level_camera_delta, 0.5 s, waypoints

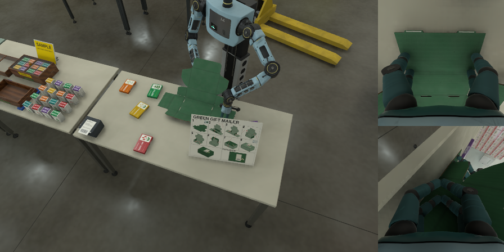R 98 1347 1206, 39 40 -83, 52 -84 -16, 0, tips 19 -7 130, 19 6 130, -19 6 130, -19 -6 129. L 206 1376 1003, 0 100 0, -37 0 -93, 112, tips 18 64 131, 19 -65 131, -19 -65 131, -19 64 131. Base. Camera 2190, -4 83 56, 100 4 0

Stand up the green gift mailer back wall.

R483469457553507487500t500501500i500497499m500497499r500502500 L501508501501500500498t499499500i500503501m500502501r500500500 B500500500
